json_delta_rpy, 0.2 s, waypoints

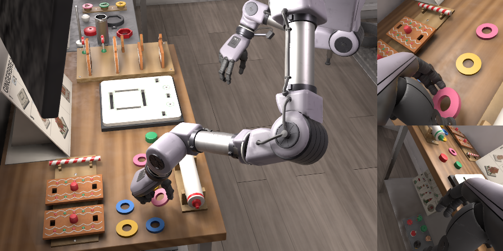R 300 -178 940, 2 -2 -100, 33 94 -1, 60, tips 15 9 125, 24 84 126, 5 84 125, -11 41 66, -27 38 59. L 283 432 919, -25 -26 -93, -95 -10 28, 47, tips 15 -15 124, 23 -78 125, 5 -77 125, -12 -41 58, -27 -39 53. Base. Camera -203 1312 1926, 33 -72 -61, -91 -41 0

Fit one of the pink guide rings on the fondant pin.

{"right": {"position": {"x": -1.3, "y": 2.1, "z": -1.0}, "rotation": {"roll": 1.0, "pitch": 1.5, "yaw": 0.0}, "grip": 0.63, "thumb": {"thumb_x": -0.3, "thumb_y": -0.5, "thumb_z": -0.1}, "index": {"index_x": 0.2, "index_y": -0.5, "index_z": 0.0}, "middle": {"middle_x": 0.0, "middle_y": -0.2, "middle_z": 0.0}, "ring": {"ring_x": 0.1, "ring_y": 0.2, "ring_z": 0.1}, "little": {"little_x": 0.0, "little_y": -0.3, "little_z": 0.2}}, "left": {"position": {"x": -24.3, "y": 10.0, "z": 8.2}, "rotation": {"roll": -7.5, "pitch": 14.4, "yaw": 15.7}, "grip": 0.33, "thumb": {"thumb_x": 0.7, "thumb_y": -8.0, "thumb_z": -0.9}, "index": {"index_x": 0.1, "index_y": 3.4, "index_z": 0.0}, "middle": {"middle_x": 0.0, "middle_y": 4.0, "middle_z": -0.7}, "ring": {"ring_x": 0.1, "ring_y": -0.1, "ring_z": -0.2}, "little": {"little_x": 0.0, "little_y": -0.9, "little_z": -1.9}}, "base": {"forward": 0.0, "left": 0.1, "turn_left": 0.0}}
